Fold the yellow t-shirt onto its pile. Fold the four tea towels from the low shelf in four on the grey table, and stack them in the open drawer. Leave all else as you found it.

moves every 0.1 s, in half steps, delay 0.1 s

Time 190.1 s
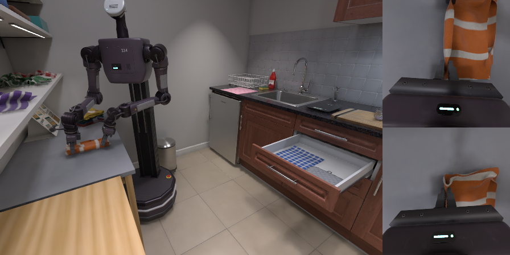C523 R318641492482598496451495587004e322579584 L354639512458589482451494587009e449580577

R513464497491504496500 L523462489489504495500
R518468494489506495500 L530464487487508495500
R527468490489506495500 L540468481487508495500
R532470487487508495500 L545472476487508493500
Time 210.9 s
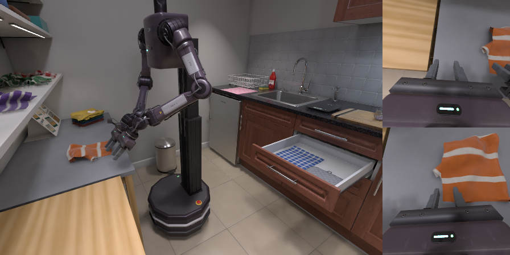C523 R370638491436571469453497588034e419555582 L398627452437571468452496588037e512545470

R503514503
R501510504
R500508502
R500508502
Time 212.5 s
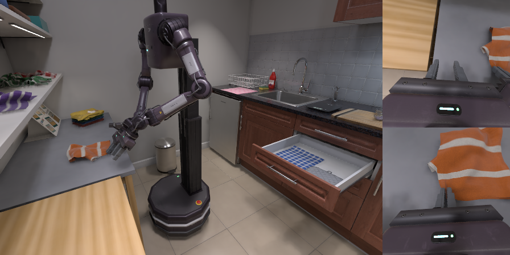C523 R370644493436570469454496589005e420554579 L397627452437571468452496588037e512545470

R499502506
hold
hold
hold
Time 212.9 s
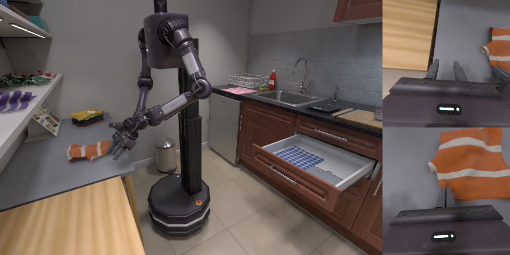C523 R369644493436571469454496589002e420554579 L398627452437571468452496588037e512545470

R499496510 L499498506
R497490514498500500500 L498498508
R495482513 L496500509
R496474516 L495500511
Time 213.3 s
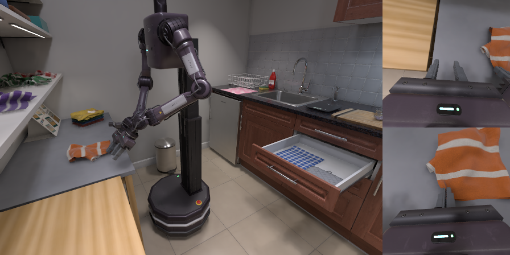C523 R369643495436571469454497589002e419555582 L397627453437571468452496588037e511546471

R493468521498500500500 L495500513
R492464525 L494500517
R488460532498500500500e483500551 L490502522
R485458535496500499500 L485504525
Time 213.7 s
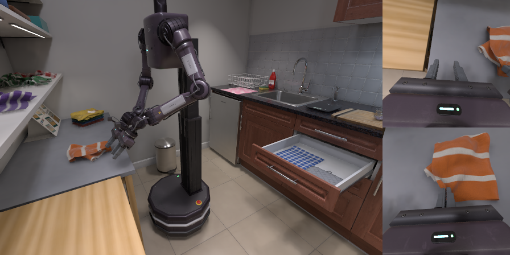C523 R367635499437571468454498589002e418555591 L395627456437571468452496588037e510547472

R484460539 L482504529
R483462543498500500500 L483502533
R480462547496500499500 L482504537
R479462548 L480504538500502500500
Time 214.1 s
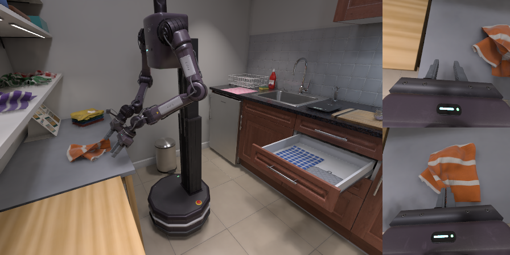C523 R363627508438571467453501588002e415554604 L391628462437571468452497588037e507549475

R479464550496502499500 L477504542
R479466552 L474506545
R476470554498500500500e485476558 L474508545
R476474556496500499500 L474506545
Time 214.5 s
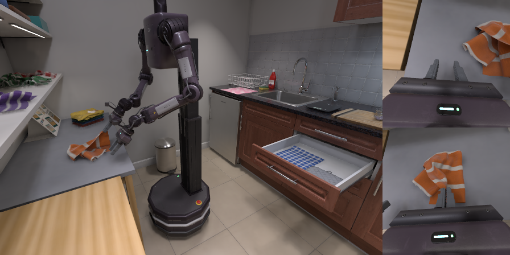C523 R358619519438571465454503589002e413551617 L386630471437571469453496588037e501552480

R476482554496500499500 L477506544
R479490552 L477506542
R479496550498500500500 L480504540
R479500548 L480504540
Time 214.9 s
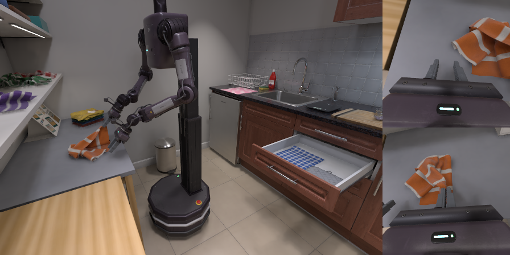C523 R352616532439570464454505589002e411545629 L380632481437571469453496588037e495554486

R479506550499500498500 L478506538
R477510550 L480506536
R478514548498500500500 L480506536500502500500
R479516548 L480504536
